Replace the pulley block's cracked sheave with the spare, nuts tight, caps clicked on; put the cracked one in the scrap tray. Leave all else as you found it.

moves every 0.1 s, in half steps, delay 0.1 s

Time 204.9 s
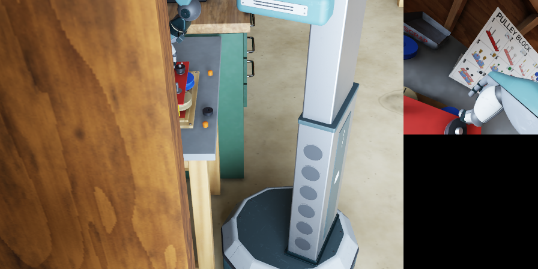C539 R456723620507600498405507530022t518523624i515576625m506544574e475580618

R521500473t498495500
R530502483t497493500
R533502495t496493500
R534502503500504500500t494491501
R531500515500506500500t493491501
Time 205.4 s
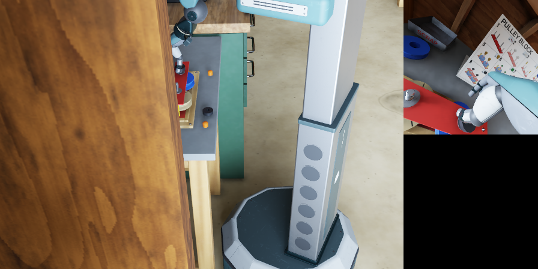C539 R462723616507600498405507530025t521520624i515576625m506544574e474581617

R524500525500508500500t490493500
R511500530500508500500
R503500532500510500500t493501500
R491500530500508500500t496503500
R485500526t499504500
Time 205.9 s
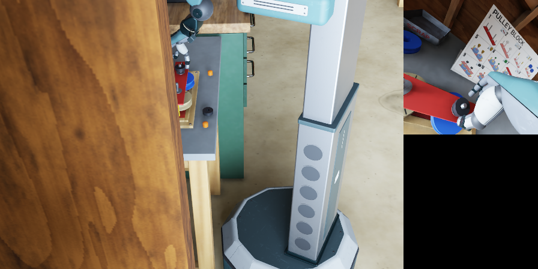C539 R465723623507600497407507537033t510512624i515576625m506544574e476581623

R476500519t501505500
R471500513t502505500
R468500501500498500500t504506500
R467500488500494500500t506506500
R474500474500492500500t507506500
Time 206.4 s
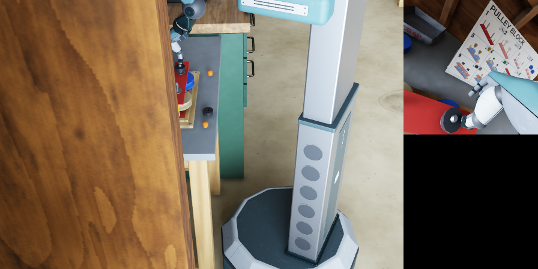C539 R458723625507600498407507535027t509518624i515576625m506544574e476580622

R486500467500490500500t508503500
R499500463500490500500t507499500
R512500467500492500500t504497501
R523500473t502496501
R529500481500498500500t499495501
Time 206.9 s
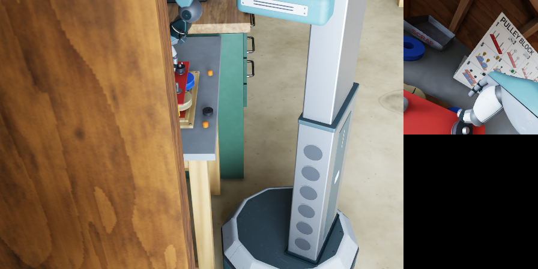C539 R458723617507600498404507529024t520521624i515576625m506544574e474580616

R533500495500502500500
R533502505500504500500t496496500
R534502514500506500500t495497500
R533500516500508500500t494499499
R522500510
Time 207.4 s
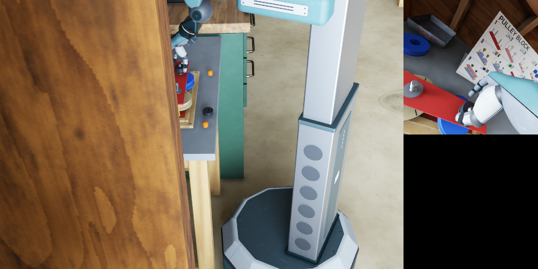C539 R466723618507600498406507532030t516515625i515576625m506544574e475582619

Rt499501500
Rt500502500
Rt501502500
R500498500501500502500
R502496499502500506500
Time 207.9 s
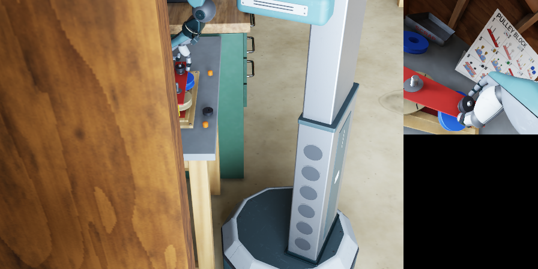C539 R467723619506600498406507533028t515517624i515576625m506544574e475582620

R504496498503500507500
R504496500503500507500
R504498500503500507500
hold
hold
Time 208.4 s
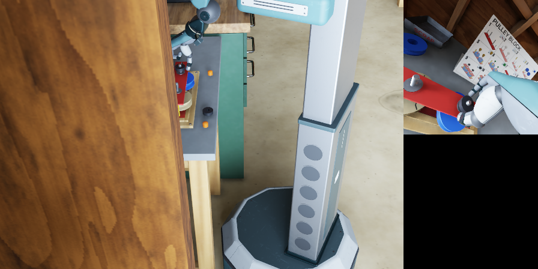C539 R468722618501600500406501533028t515517624i515576625m506544574e475584620

hold
Rt500504500i500495500
hold
Rt500504500i500495500
Rt500504500i500495500
hold
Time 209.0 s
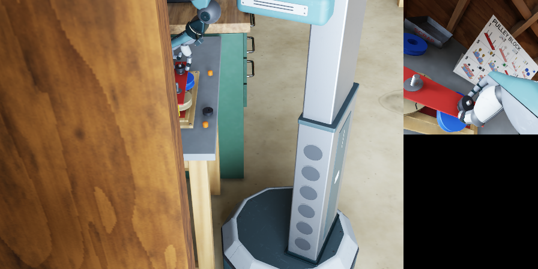C539 R468722618501600500406501533020t515522624i515571625m506544574e475584620

Rt500504500i500495500
Rt501500500i500499500
Rt501505499i501495499m500500499
Rt501510498i502490498m500500497
Rt500512497i501488497
R500498500i501488497m500500497
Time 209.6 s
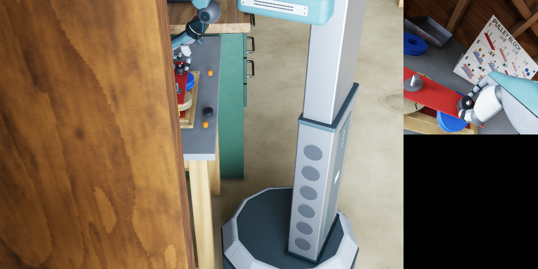C539 R468722618501600500406501533017t516524624i516568625m506544572e475584620

R500496500t500513497i501487496m500500497
R500494500t501513498i502487497m500500497
R500494500m500500497
hold
Rm500500497
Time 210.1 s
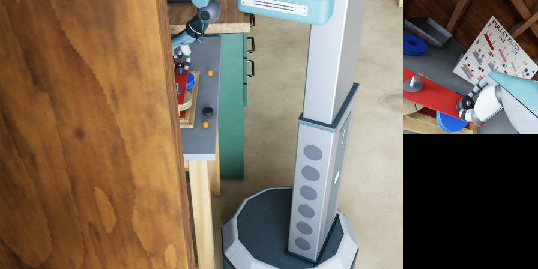C539 R468721618501600500406500533016t515524624i516568625m506544567e475583620

hold
Rt502513497m500500497
hold
R502492499
R502482499m500501499
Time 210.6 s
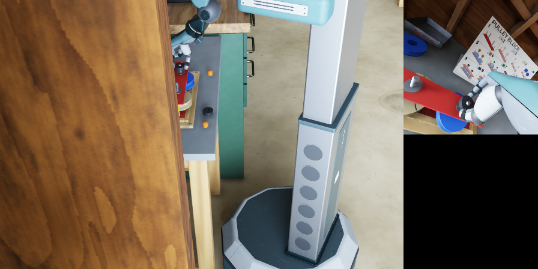C539 R468721618501600500406501533016t515524624i516568625m506544564e475582620

R500472500
R498470501
R504470500500502500500
R512472503
R527480508500506500500
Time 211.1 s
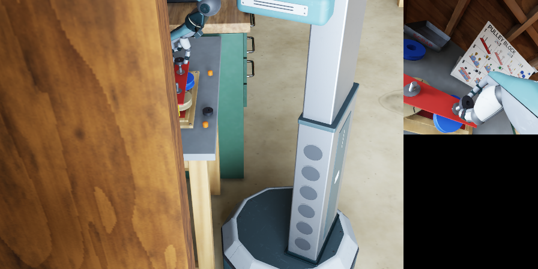C539 R469714618500600500406500534017t515524624i516568625m506545563e477575620

R542490512500510500500
R562504517500514500500
R581518522500518500500
R581544522500520500500
R564574518500516500500
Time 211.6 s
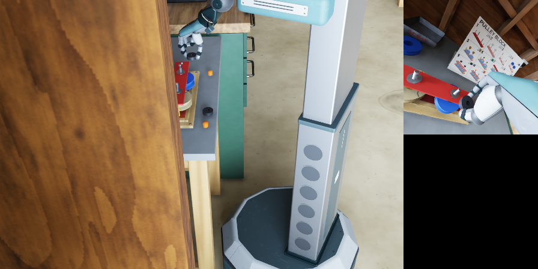C539 R483714622500600500410500544017t515524624i516568625m506545563e479583630

R546592515502512499500
R533596512502510499500
R523584508
R512566503500504500500
R505544502
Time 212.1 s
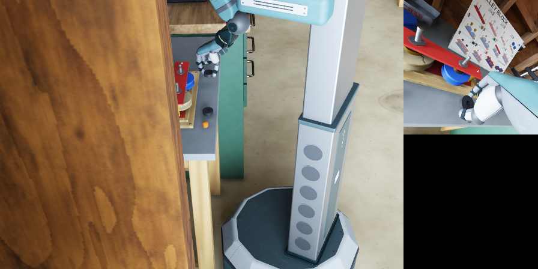C539 R493737625500600500415500552017t515524624i516568625m506545563e482609636

R503528501
R500516500
hold
hold
Rt502510498i501491498
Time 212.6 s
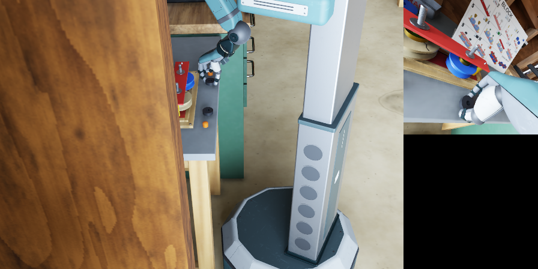C539 R493742625500600500415500553017t515524624i516568625m506545563e482613636

Rt500503499i500497499
Rt500499500i500501500
Rt500497500i500503500
Rt500495500i500505500
Rt500493500i500508500m500499505
Rt500496500i500505500m500499506
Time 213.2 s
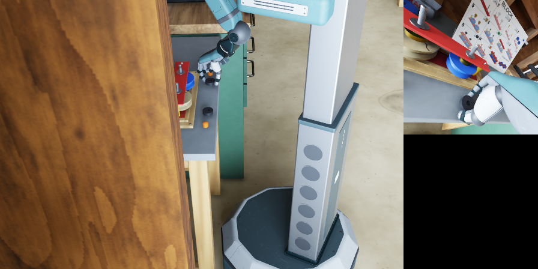C539 R493742625500600500415500553025t515519624i515574625m506544564e482613636

Rm500500506
Rm500500506
Rm500500505
hold
Rm500500502
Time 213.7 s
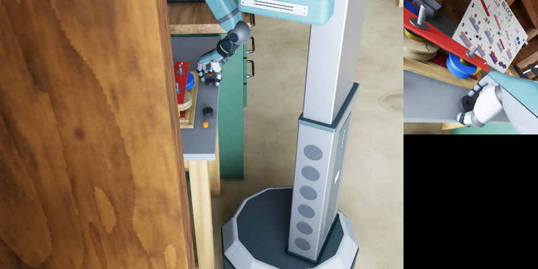C539 R493742625500600500415500553028t515517624i515576625m506544574e482613636

hold
R500496500
R500480500
R499460498
R493436494500496500500
R486418488500492500500
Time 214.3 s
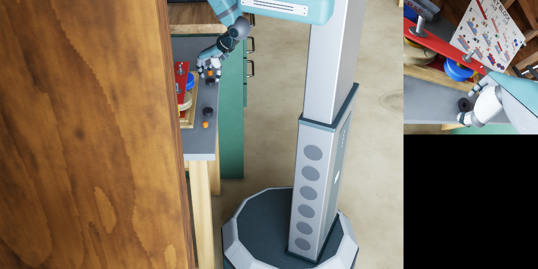C539 R493734625500600500414500552028t515517624i515576625m506544574e481605636

R480404485500490500500
R473402479500486500500
R460420467502478499500
R446446456504468498500
R438478446506464498500
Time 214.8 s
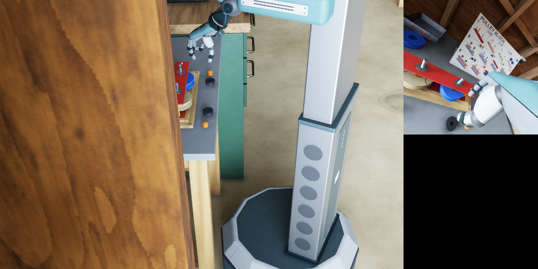C539 R484713618501600502407500537028t515517624i515576625m506544574e477581625

R434500443506464499500
R438510446506466499500
R444510450506470499500
R455508461504476500500
R468506470502484499500
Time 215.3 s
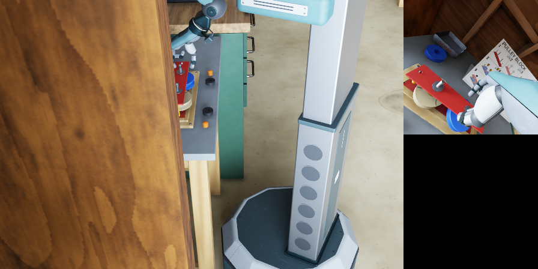C539 R469715606501600508400500509028t515517624i515576625m506544574e473577608

R482504484502492499500
hold
hold
hold
hold
R501500497500500500500
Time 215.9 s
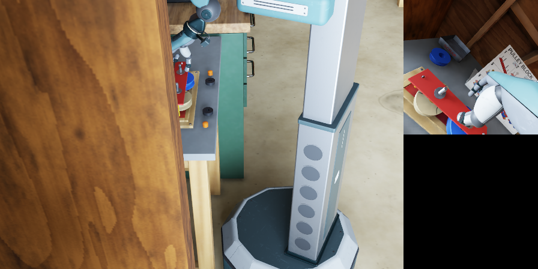C539 R467715604501600508400500505028t515517624i515576625m506544574e472577606

Rt500497501i500505501m500500504
R500500500t500488502i503514502m499503522
Rt500479500i505520500m498525542
Rt500476497i506523497m500549542
Rt500483497i506516497m501556525
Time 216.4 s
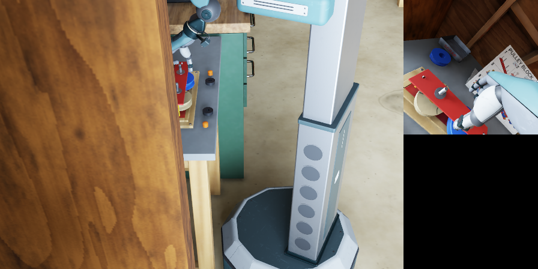C539 R467715604501600508400500505071t515497625i520598626m504567618e472577606

Rm502535507
Rm501518500
hold
hold
R500512500t500510501i500494501m500493500
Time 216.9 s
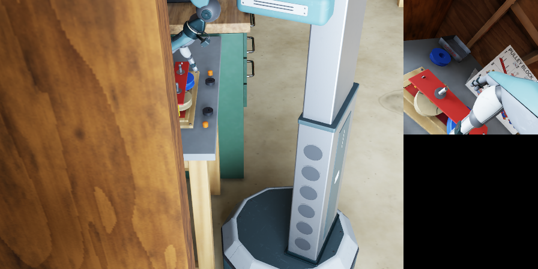C539 R467715604501600508400500505096t515488623i524606624m506606625e472577606

R500526500t500516501i500488501m500487500
R500538500t500514501i500486501m500487501
R500538500t500512500i500488500m500487500
R500534500t500506500i500489500m500489500
R500530500t500505500i500496500m500495500
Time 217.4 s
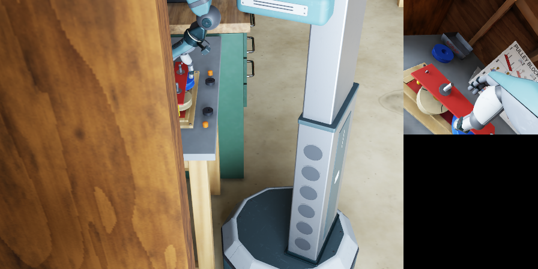C539 R467724604501600508400500505064t515507624i524587625m506587625e471586606

R503524501t500501500m501500500
R500516500t500506500i500498500m500498500
R500508500t500501500m500498500
Rt500506500i500497500m500496500
Rt500499500i500499500m500499500
